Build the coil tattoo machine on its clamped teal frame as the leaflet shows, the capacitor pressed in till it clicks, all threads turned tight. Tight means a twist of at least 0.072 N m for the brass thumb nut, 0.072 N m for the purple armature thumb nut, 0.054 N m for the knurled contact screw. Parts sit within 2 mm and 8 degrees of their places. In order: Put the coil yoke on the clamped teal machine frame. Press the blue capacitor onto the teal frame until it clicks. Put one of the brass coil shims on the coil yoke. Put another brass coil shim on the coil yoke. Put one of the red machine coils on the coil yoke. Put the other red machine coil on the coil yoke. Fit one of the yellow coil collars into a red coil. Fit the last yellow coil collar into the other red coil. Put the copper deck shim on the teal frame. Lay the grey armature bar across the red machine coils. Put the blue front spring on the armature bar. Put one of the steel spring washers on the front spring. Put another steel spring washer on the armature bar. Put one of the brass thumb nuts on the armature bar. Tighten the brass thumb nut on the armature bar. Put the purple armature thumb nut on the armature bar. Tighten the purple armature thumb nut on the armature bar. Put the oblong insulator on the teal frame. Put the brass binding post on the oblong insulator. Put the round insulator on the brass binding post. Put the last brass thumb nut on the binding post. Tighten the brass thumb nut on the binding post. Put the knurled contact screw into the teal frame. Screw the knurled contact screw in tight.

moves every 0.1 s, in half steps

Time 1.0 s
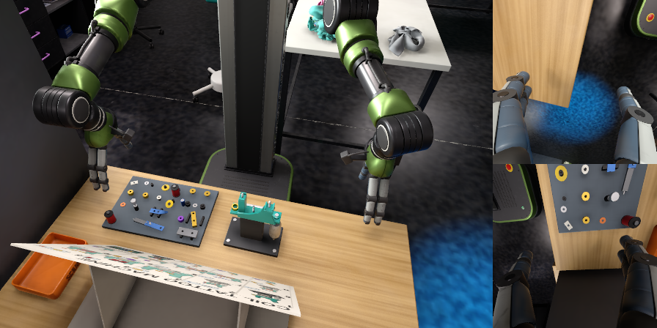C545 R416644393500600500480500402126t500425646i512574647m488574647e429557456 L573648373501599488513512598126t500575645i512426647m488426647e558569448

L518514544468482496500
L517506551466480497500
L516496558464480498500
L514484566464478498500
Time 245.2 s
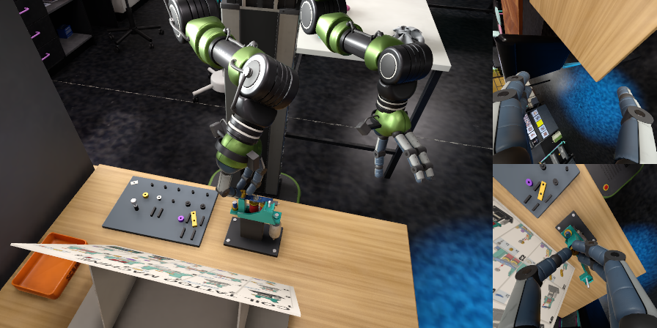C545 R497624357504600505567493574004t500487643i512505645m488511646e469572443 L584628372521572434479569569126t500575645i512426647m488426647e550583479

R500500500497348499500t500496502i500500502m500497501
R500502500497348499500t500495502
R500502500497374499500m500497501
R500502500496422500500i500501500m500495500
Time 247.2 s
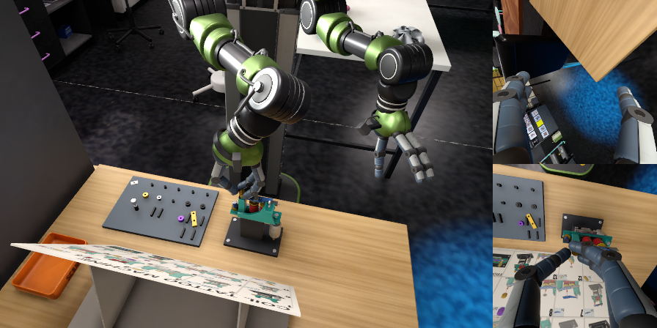C545 R497624357505600501600495504004t500485644i512500644m488511647e473566434 L584628372521572434479569569126t500575645i512426647m488426647e550583479

R500498500499384498500t500501500i500504500
R499498498497358499500t500504500i500504501
R499498498498350501500
R499498498498348501500t500502500
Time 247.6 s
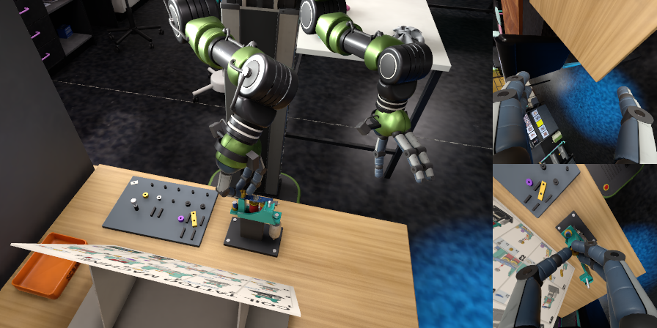C545 R497624357504600505566493575004t500487644i512504645m488512646e469572443 L584628372521572434479569569126t500575645i512426647m488426647e550583479

R500500500498348501500t500495501i500501502m500496500
R502502499497348499500i500500502
R502502499497374499500t500496501
R500500500495422498500i500502500m500496500
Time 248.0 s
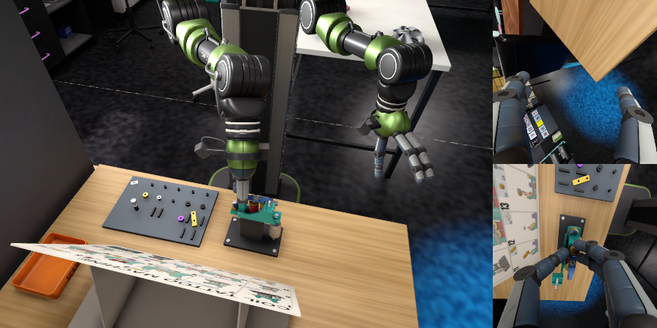C545 R498624356499600507491493599008t500483645i512507647m488509646e463576449 L584628372521572434479569569126t500575645i512426647m488426647e550583479

R500500500t500499501m500496501
Rt500501500i500496499m500499500
R498500501500526500500t500506498i500492498m500496498
R496500502502574499500t500511496i500488496m500492496
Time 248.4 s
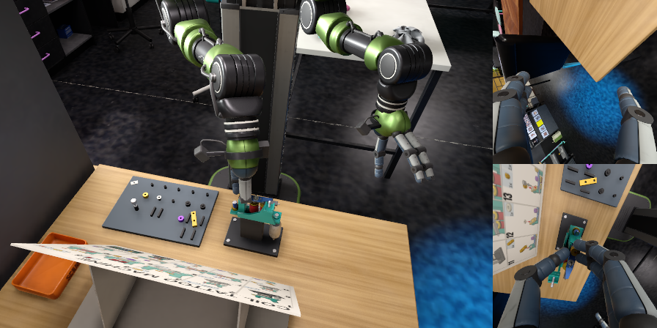C545 R498624356499600506490494599004t500485644i512505647m488507646e462577450 L584628372521572434479569569126t500575645i512426647m488426647e550583479

R496500502500616500500t500512495i500488495m500491495
R496498502500642500500m500491496
R497498503499652503500i500494498m500490496
R495498504499654503500i500499500m500490496
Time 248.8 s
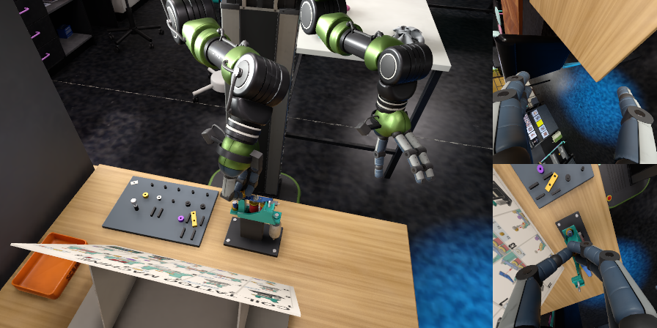C545 R497625357505600505564493577000t500488643i512498644m488507646e466574446 L584628372521572434479569569126t500575645i512426647m488426647e550583479

R496498506499654503500
R496498506499656503500m500489495
R496496506502628504500t500504499m500494498
R495496504502580504500t500501500m500500501
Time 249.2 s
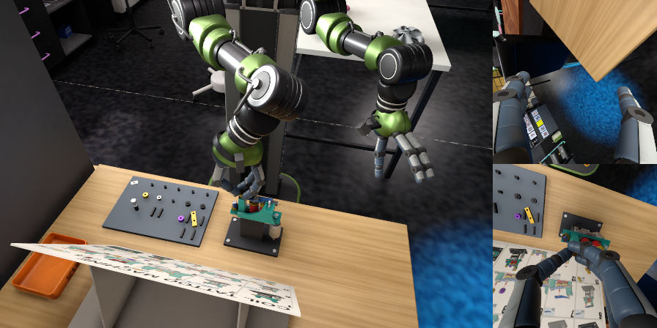C545 R497625357506600500600494505000t500488643i512498644m488507647e472567436 L584628372521572434479569569126t500575645i512426647m488426647e550583479

Rt500498500i500501500m500501500
R495494504t500497500i500503500m500502499
R497494503500474500500t500496500i500504500m500502499
R498496501500426500500t500498500i500503500m500501499
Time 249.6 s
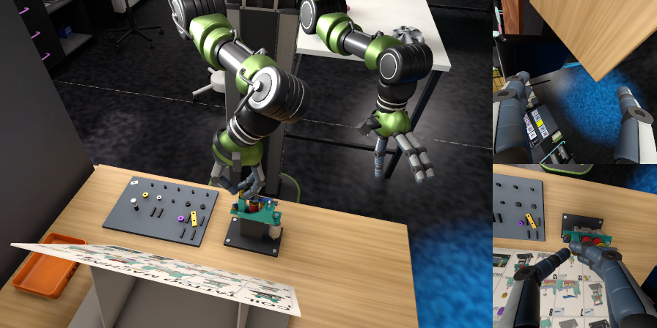C545 R497624357506600500600494504004t500484644i512501644m488511647e472566434 L584628372521572434479569569126t500575645i512426647m488426647e550583479

R499498498500384500500t500502500
R499498498500360500500t500505499i500502500
R499498498498350501500
R499500498498348501500t500503500
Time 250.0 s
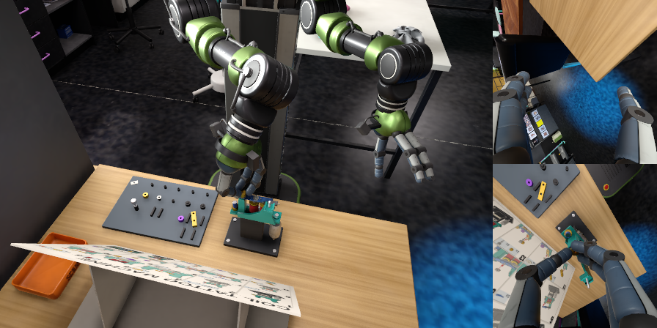C545 R497624357504600505567494574002t500488643i512503644m488511646e469572443 L584628372521572434479569569126t500575645i512426647m488426647e550583479

R500500500497346499500t500494502i500502502m500496500
R500502500497348499500
R502502499497374499500i500501502m500496500
R500502500496422500500t500498501i500502501m500501500
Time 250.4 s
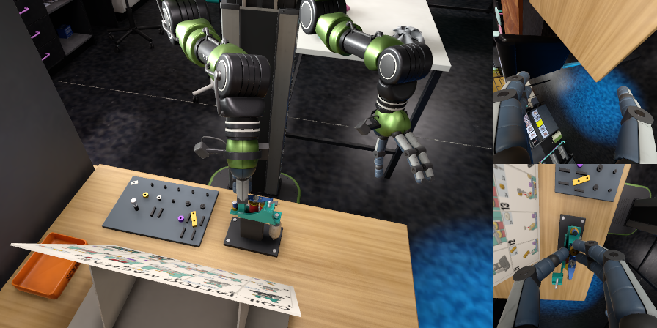C545 R497624357500600507498493600007t500482645i512505646m488508646e463576449 L584628372521572434479569569126t500575645i512426647m488426647e550583479

R500500500497466499500t500504499i500498499m500498499
Rt500510497i500493497m500494497
Rt500513495i500490495m500491496
Rt500509496i500491496
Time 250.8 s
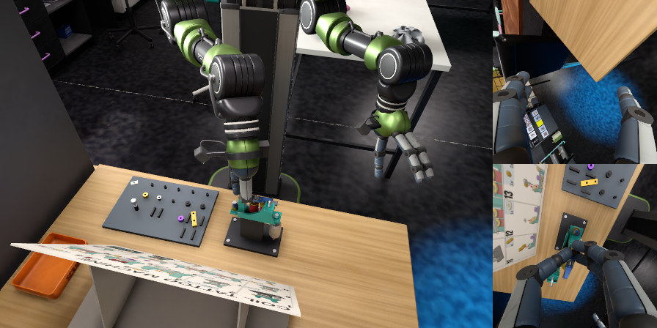C545 R498624356499600505483494598000t500488643i512503645m488507646e462577450 L584628372521572434479569569126t500575645i512426647m488426647e550583479

Rt500507497m500491496
Ri500495498m500490496
hold
Rt500505498i500497499m500491496
R498502501500508500500t500500501i500501500m500495498
R499502503500550500500t500499501i500502501m500497499
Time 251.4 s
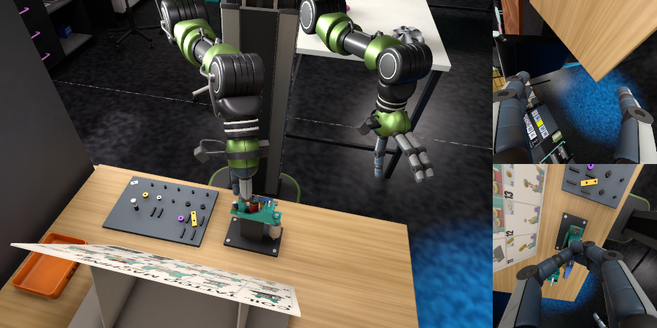C545 R498624356499600505484495599000t500489643i512501644m488506646e462576450 L584628372521572434479569569126t500575645i512426647m488426647e550583479

R497502503500596500500t500499501
R495502504500632500500
R495502504500648500500t500502499m500495498
R495502504499654503500
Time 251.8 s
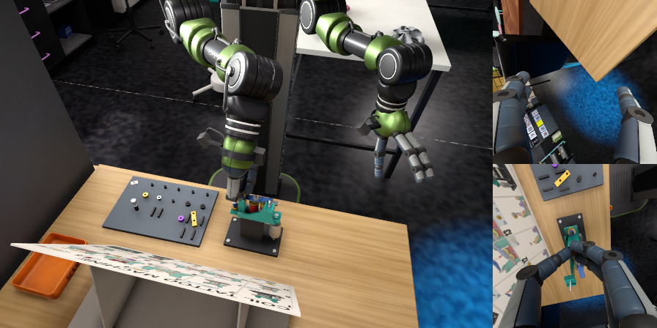C545 R497624357504600506545493589000t500487644i512501644m488506646e466574447 L584628372521572434479569569126t500575645i512426647m488426647e550583479

R495502504499656503500t500504498i500501501m500494497
R496502506500656504500t500505498m500493497
R496500506502646504500t500504499i500500501m500494498
R495500504502604504500t500501500m500498500
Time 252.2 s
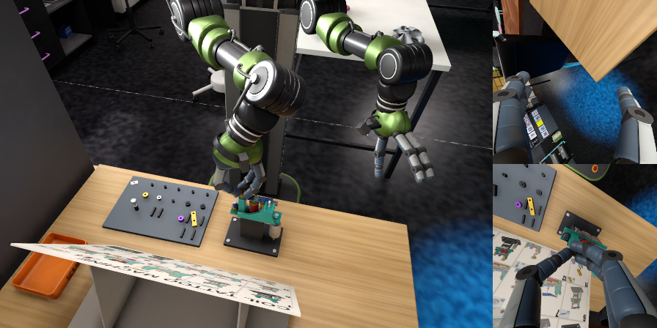C545 R497624357506600501597494522000t500488643i512501644m488506646e471568437 L584628372521572434479569569126t500575645i512426647m488426647e550583479

R495500504t500499500i500501500m500501500
R495498504t500497500i500503500m500502500
R495496504501498502500t500497500i500504500m500502499
R496496502500454500500
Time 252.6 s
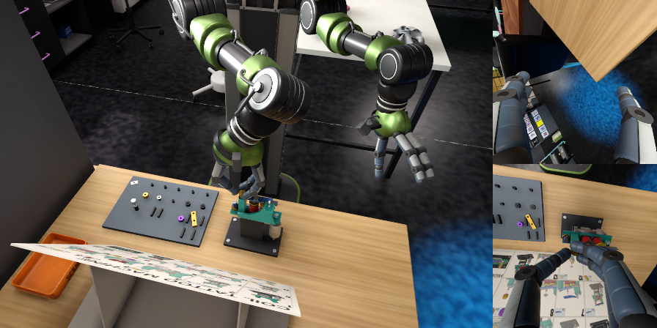C545 R497624357505600500600495499003t500485643i512502644m488509646e473566434 L584628372521572434479569569126t500575645i512426647m488426647e550583479

R498498501500406500500t500501500
R498498501500368500500t500503500i500502500
R500498500500354500500m500501500
R499498498498348501500
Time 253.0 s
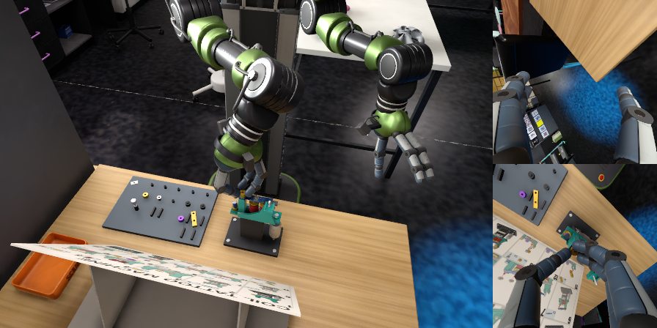C545 R497624357505600504581494558004t500487644i512505644m488510646e469571442 L584628372521572434479569569126t500575645i512426647m488426647e550583479

R499498498497348499500t500496502i500501502m500498501
R500500500497348499500i500500502
R502502499497356499500m500497501
R502502499496398500500t500500501i500502501m500501500
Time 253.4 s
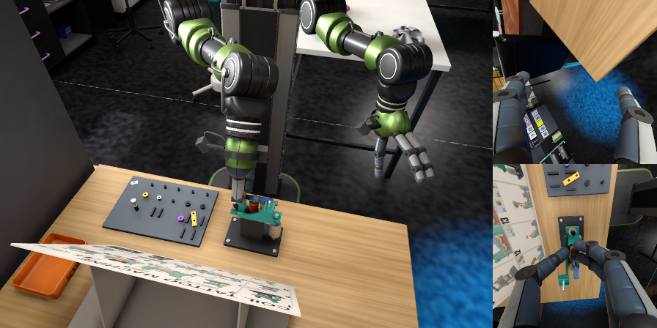C545 R497624357500600507507493599007t500483645i512506646m488508647e463576449 L584628372521572434479569569126t500575645i512426647m488426647e550583479

R499500498497444497500t500506498i500498498m500497498
Rt500511496i500493497m500494497
R498500501499504498500t500512494i500490495m500491496
R499500503500550500500t500507497i500494497m500493497
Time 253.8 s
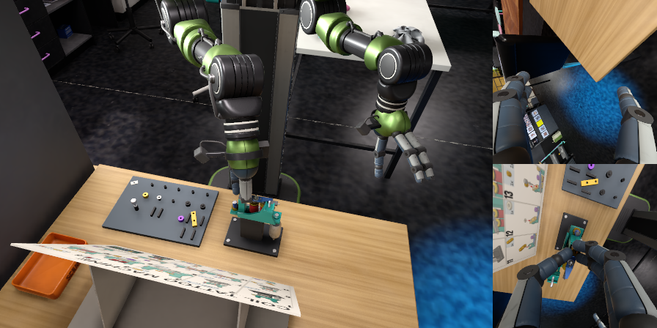C545 R498624356499600505484495599000t500489644i512504645m488508646e462577450 L584628372521572434479569569126t500575645i512426647m488426647e550583479

R498500505500596500500t500504498i500497499
R496500506500632500500t500504499m500492497
R495500504500648500500t500506498m500491496
R495498504499654503500t500508497i500498500
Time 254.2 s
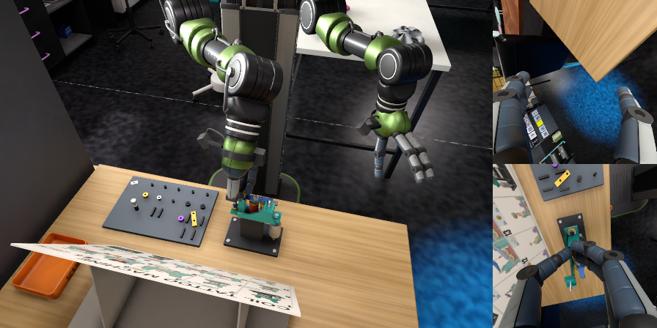C545 R497625357504600506545493589000t500488644i512502644m488507645e466574447 L584628372521572434479569569126t500575645i512426647m488426647e550583479

R495500504499654503500t500509496m500491496
R496500506499654503500
R496500506501646502500t500507497m500493497
R496498506502604504500t500502500i500499500m500498499
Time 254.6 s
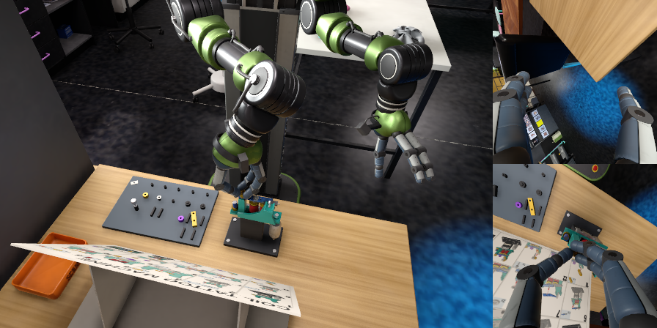C545 R497625357506600500598494521000t500489643i512502645m488507646e471568437 L584628372521572434479569569126t500575645i512426647m488426647e550583479

Rt500499501i500501500m500501500
R497496503t500497501i500502500m500502500
R497496503500496500500t500496500i500503500m500502500
R498494501499452498500i500503500
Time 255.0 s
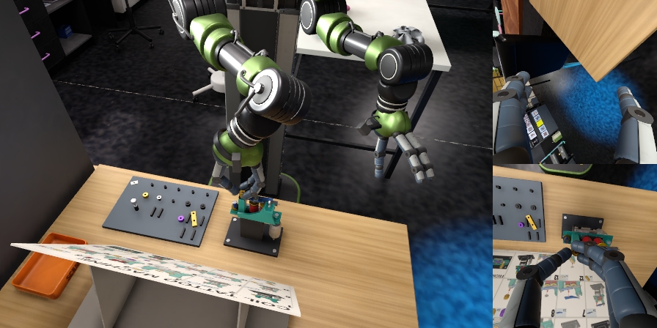C545 R497624357505600500600495497003t500487644i512503645m488510646e473566434 L584628372521572434479569569126t500575645i512426647m488426647e550583479

R500496500499404498500t500500499m500500499
R499498498500368500500t500503500i500502500
R500498500500352500500
R499498498498348501500
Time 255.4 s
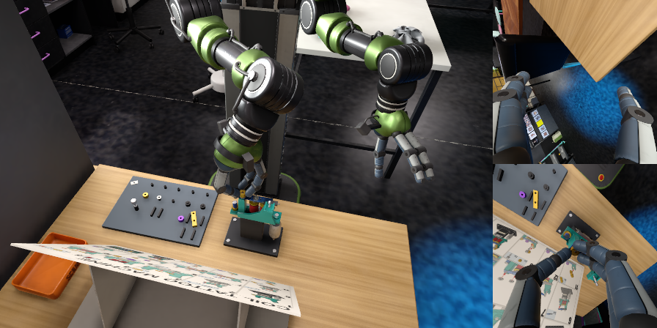C545 R497624357505600504581494558005t500487644i512506645m488510645e469571441 L584628372521572434479569569126t500575645i512426647m488426647e550583479

R499498498497346499500t500496502i500500502m500499502
R502500499497348499500i500499502m500498501
R502500499497356499500i500498501m500497501
R502500499495398498500m500495500
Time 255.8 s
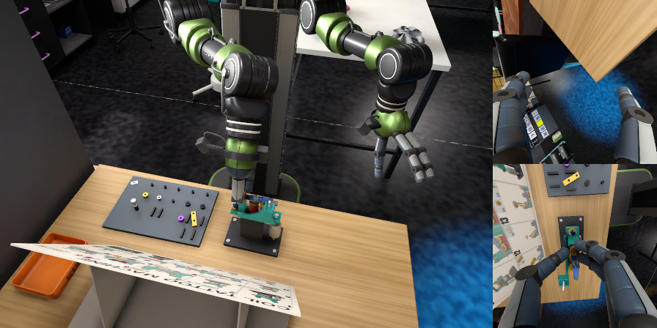C545 R498624357500600507507493599008t500483646i512507647m488509647e463576449 L584628372521572434479569569126t500575645i512426647m488426647e550583479

Rt500499500i500499500m500495500
Rt500506498i500496498m500497498
R498500501499504498500t500511496i500491496m500494496
R498500501500548500500t500514494i500488495m500491495
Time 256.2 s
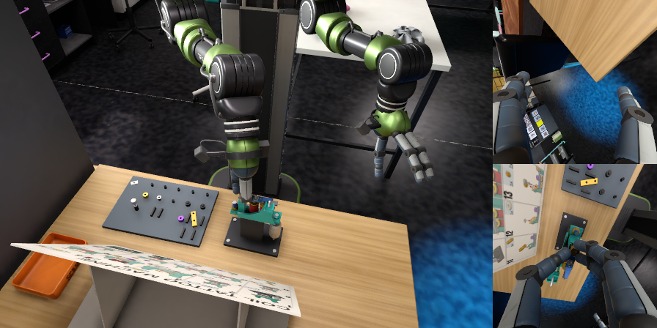C545 R498624356499600505484495599003t500486645i512506646m488507646e462577450 L584628372521572434479570569126t500575645i512426647m488426647e550583479

R496500502502596499500
R495500504500632500500t500510496
R495500504500648500500i500496498m500491496
R496500506499652503500i500499500m500490496
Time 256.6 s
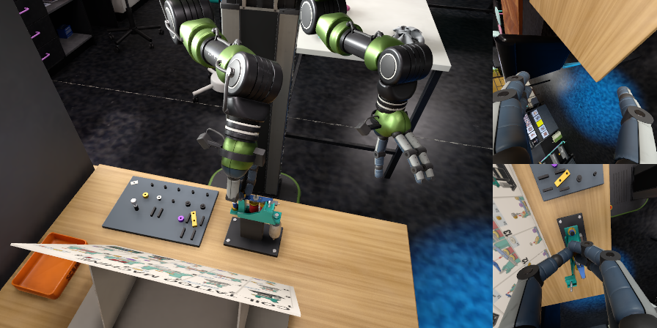C545 R497625356504600506546493589000t500488644i512499644m488507646e466574447 L584628372521572434479569569126t500575645i512426647m488426647e550583479

R496500506499654503500
R498500505502654504500
R496500506502646504500t500507498m500492497
R496498506502604504500t500502499m500497499
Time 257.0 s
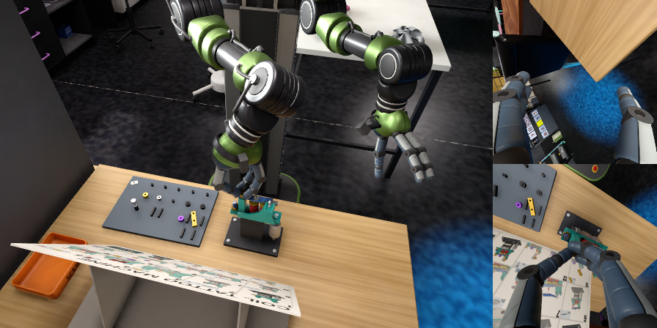C545 R497624357506600501598494521000t500489644i512499644m488507646e471568437 L584628372521572434479570569126t500575645i512426647m488426647e550583479

Rt500499500i500501500m500501500
R497498503t500497500i500502500m500502500
R497496503502496499500t500496500i500504500m500502499
R498496501502452499500i500504500m500502499
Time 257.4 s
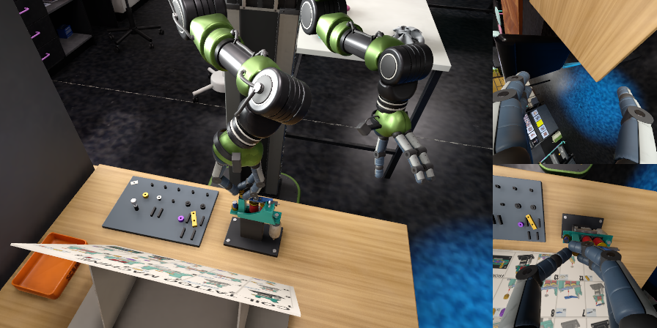C545 R497624357505600500600495498002t500486644i512500644m488510647e473566434 L584628372521572434479569569126t500575645i512426647m488426647e550583479

R498496501500404500500t500499500i500504500
R500498500500368500500t500503500i500503501
R500498500497354499500i500503501
R500498500497348499500
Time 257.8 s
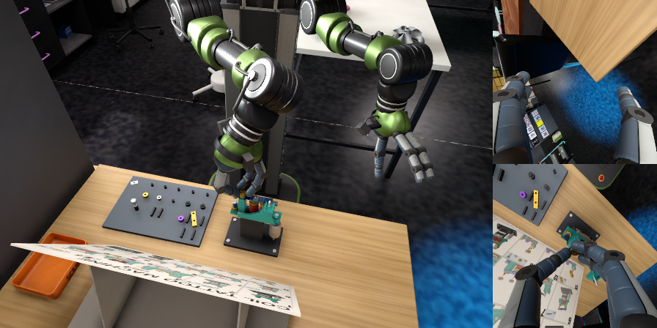C545 R497624357505600504581494558004t500487644i512503644m488512646e469571441 L584628372521572434479569569126t500575645i512426647m488426647e550583479

R500498500497348499500t500496502i500502503m500497501
R500500500498348501500i500500502
R502502499497356499500m500496500
R501502497496398500500i500501500m500494500
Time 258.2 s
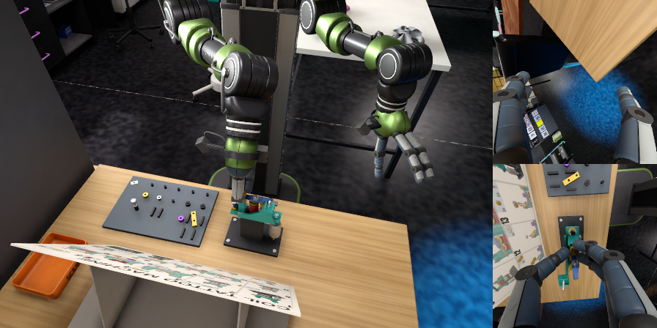C545 R498624357501600507518493598007t500484646i512505647m488510647e463576449 L584628372521572434479569569126t500575645i512426647m488426647e550583479

R499500498497444497500t500503499i500498499m500498499
R500500500497480499500t500509497i500493497m500495497
Rt500513494i500489495m500492495
Rt500511495i500489495m500491495
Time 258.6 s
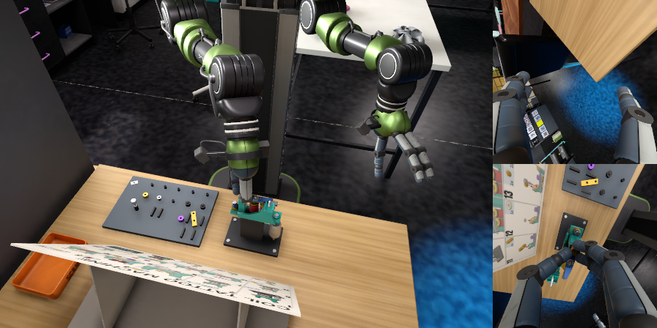C545 R498625356499600505483495598001t500488644i512504646m488507646e462577450 L584628372521572434479569569126t500575645i512426647m488426647e550583479

Rt500508497i500492497m500493497
Ri500493497m500491496
Rt500508497
R499500503m500490496
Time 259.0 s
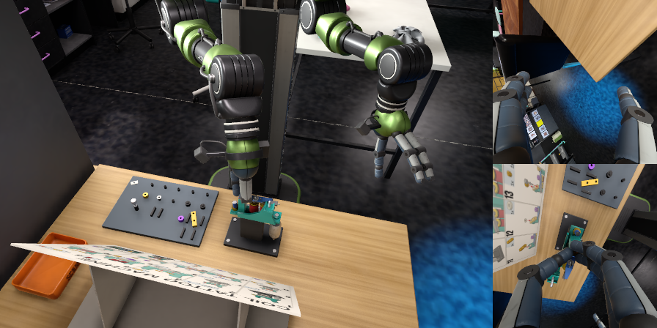C545 R498624356499600505483495598000t500489644i512502645m488507646e462577450 L584628372521572434479569569126t500575645i512426647m488426647e550583479

Rt500505498i500497499m500493497
R499500503500504500500i500498499
R497500503500540500500t500506498i500497499m500492497
R497500503502588499500
R495500504500626500500t500508497i500497499m500491496
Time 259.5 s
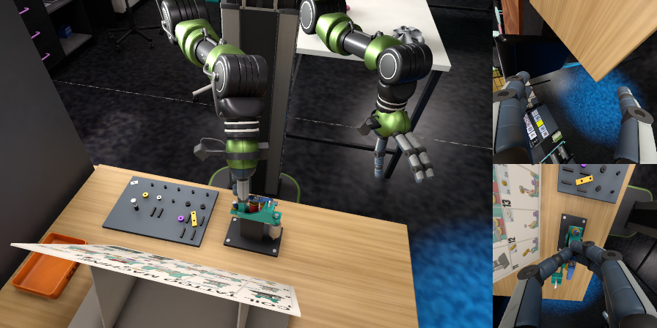C545 R497624356500600506502494600000t500488644i512501645m488507646e463576449 L584628372521572434479569569126t500575645i512426647m488426647e550583479

R495500504500646500500t500509496i500497499m500490496
R495500504499652503500t500510496
R496500506499654503500i500497499
R496500506499654503500
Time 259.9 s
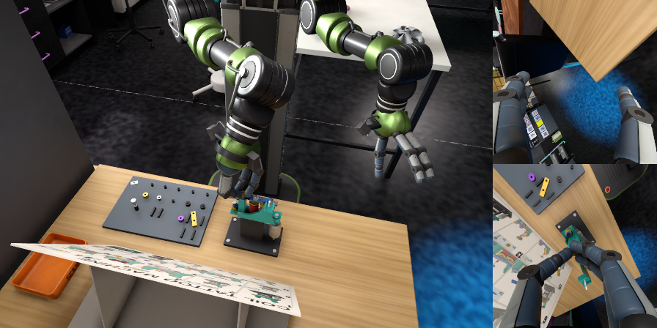C545 R497625357505600504569493572000t500489644i512501645m488507646e468572443 L584628372521572434479569569126t500575645i512426647m488426647e550583479

R496500506501652502500t500508497m500491496
R496500506502614504500t500503499i500499500m500496499
Rt500499500i500501500m500501500
R497498503t500498500i500502500m500501500
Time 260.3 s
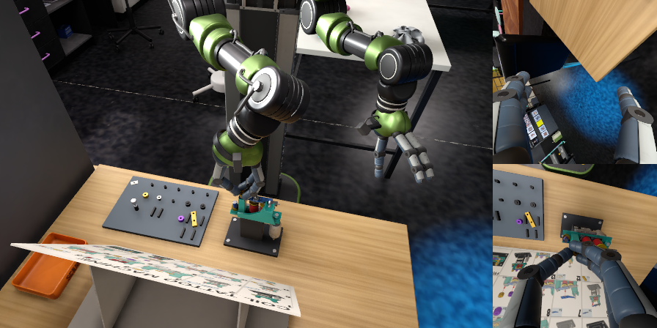C545 R497624357506600500600494503000t500489644i512500645m488508647e473566434 L584628372521572434479569569126t500575645i512426647m488426647e550583479

R497496503t500497500i500504500m500502499
Rt500496500i500505500m500502499
R497496503500496500500t500498500
R498496501499460498500t500501500i500504501
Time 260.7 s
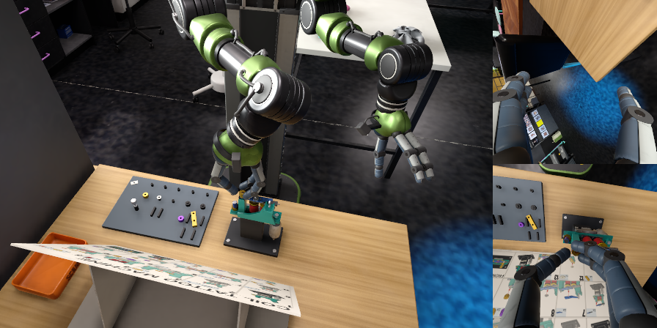C545 R497624357505600500600495498006t500485644i512504644m488512646e473565434 L584628372521572434479569569126t500575645i512426647m488426647e550583479

R500498500499414498500t500503500i500503501
R500498500500374500500i500503501
R500498500500356500500
R499498498498350501500i500501500
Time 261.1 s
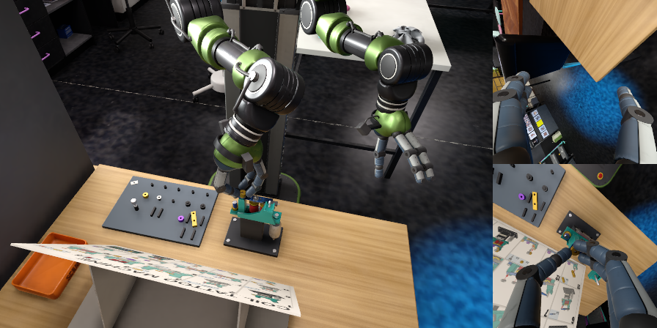C545 R497624357505600503589494545006t500487644i512506645m488512646e470571441 L584628372521572434479569569126t500575645i512426647m488426647e550583479

R499498498497348499500t500497501i500501501m500499500
R500500500497348499500i500498501m500496500
R502502499497350499500
R502502499497388499500i500497501m500496501
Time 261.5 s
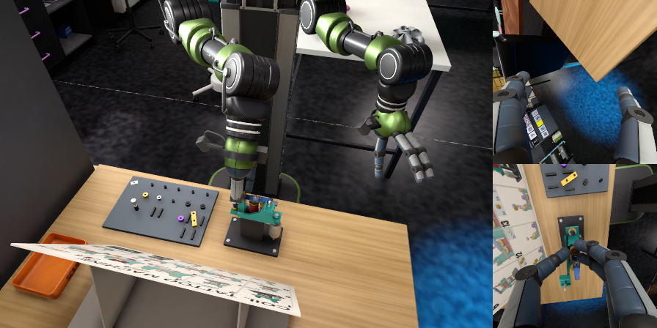C545 R497624357500600507511493599007t500484645i512507646m488509646e464576449 L584628372521572434479569569126t500575645i512426647m488426647e550583479

R500500500497436497500i500501500m500496500
Rt500501500i500498499m500500499
R498500501499498498500t500506498i500494497m500496498
R498500501500540500500t500510496i500490496m500493496
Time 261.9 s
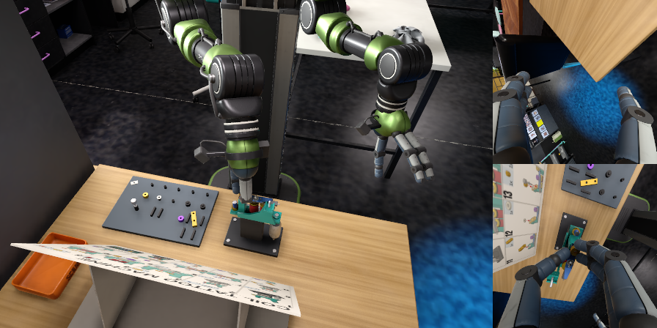C545 R498625356499600506484494598005t500485645i512507647m488508646e462577450 L584628372521572434479569569126t500575645i512426647m488426647e550583479

R496500502500588500500t500511495i500489495m500492496
R497500503500626500500t500509496i500492496m500491496
R495500504498646501500i500495498m500490496
R496498506499652503500i500500501
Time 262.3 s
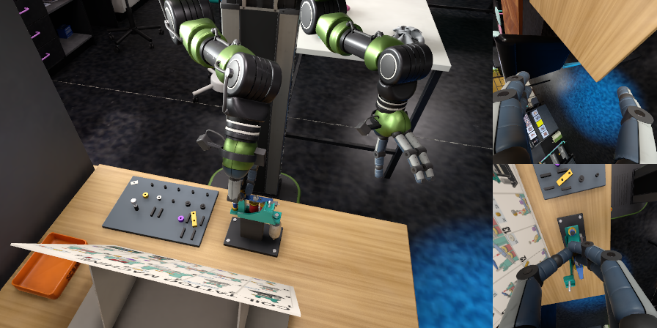C545 R497625356503600506542493591000t500488643i512498643m488506645e465575447 L584628372521572434479569569126t500575645i512426647m488426647e550583479

R494498507499654503500i500498500m500493497
R497500508501654502500t500508497
R497500508501650502500t500505499i500500501m500497499
R497498508502614504500t500503499i500504501m500498499
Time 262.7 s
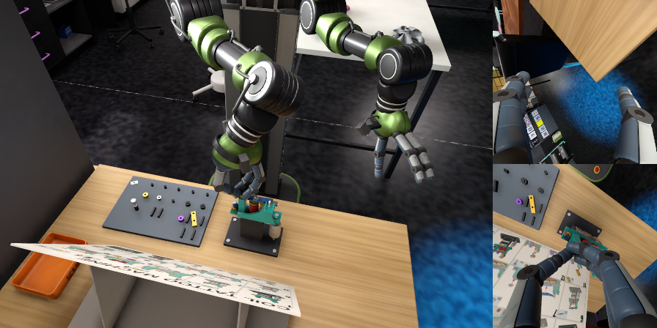C545 R497625356507600501597494525000t500489643i512496643m488506645e471568438 L584628372521572434479569569126t500575645i512426647m488426647e550583479

Rt500499501i500512503m500503500
R499498507t500495502i500518504m500508501
R499496507t500494502i500519504m500508501
Rt500495502i500519505m500508501
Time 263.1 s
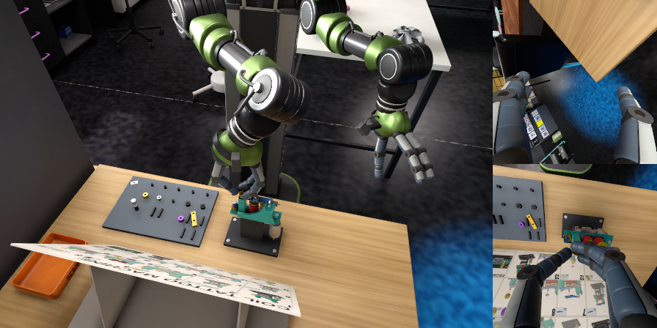C545 R497624357505600500600495497006t500486645i512506644m488512646e473566434 L584628372521572434479569569126t500575645i512426647m488426647e550583479

R499498503i500516504m500505501
Ri500504501m500502500
R498498501499498498500i500499500m500499500
Ri500496499
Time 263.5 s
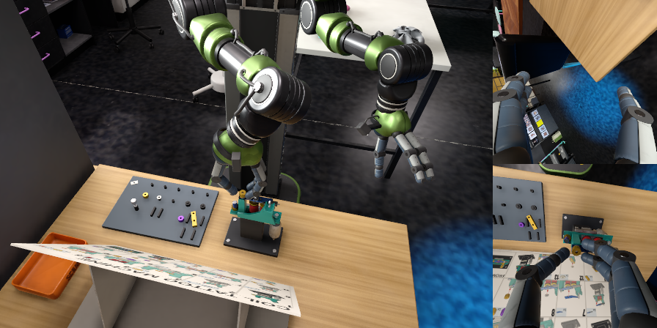C545 R497624357505600500600495497016t500484646i512518647m488516647e473565434 L584628372521572434479569569126t500575645i512426647m488426647e550583479

hold
hold
R501498502500466500500t500498500i500501500m500502500
R503498501500432500500
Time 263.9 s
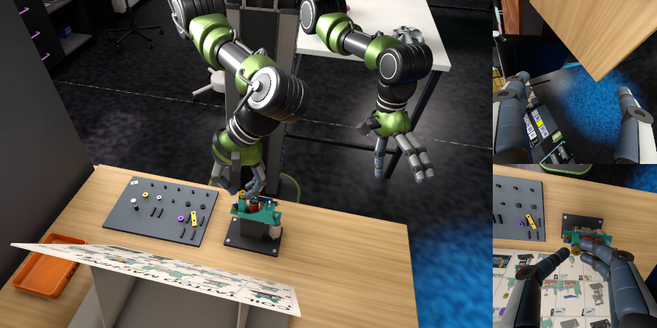C545 R497624357506600500600494499015t500484646i512515647m488515647e472566435 L584628372521572434479569569126t500575645i512426647m488426647e550583479

R503500501500406500500
R503498503500398500500i500501500
R502498504498396501500
R503498503498396501500
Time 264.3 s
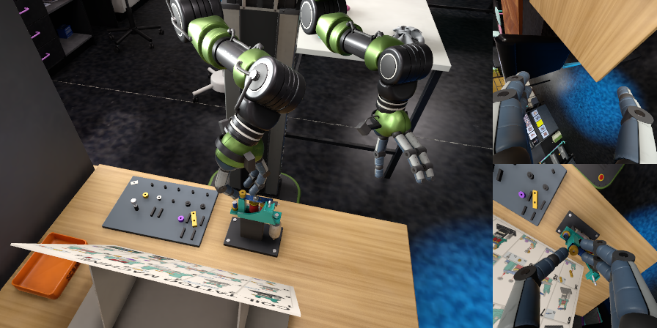C545 R498624357505600504583494555018t500482646i512517647m488517647e470571441 L584628372521572434479569569126t500575645i512426647m488426647e550583479

R503498501498396501500
R503498501499396498500
R501498502499396498500
R502498504497396499500
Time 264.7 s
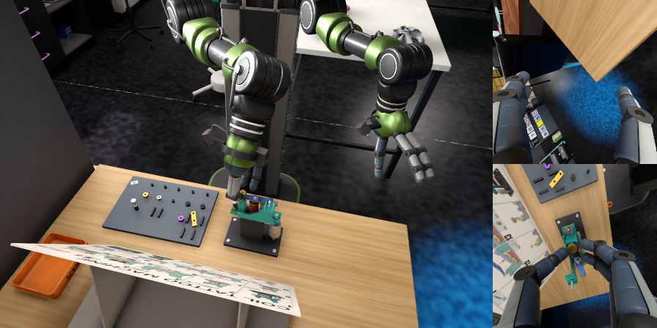C545 R499624357502600506537494593018t500482646i512517647m488517647e466575447 L584628372521572434479569569126t500575645i512426647m488426647e550583479

R502498504497400499500
R502498504497408499500
R500498500497438499500
R500498500497466499500t500501500i500499500
